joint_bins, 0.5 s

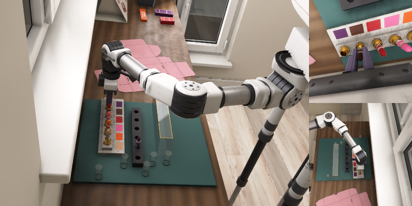R joints -24 94 97 84 86 83 120, 800 -171 879, 2 1 -100, -1 100 1, 13. Torso joints 636. Base. Camera 803 848 1723, -14 -76 -63, -99 7 13

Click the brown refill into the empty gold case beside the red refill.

127 131 125 129 125 131 128 66 128 128 128 128
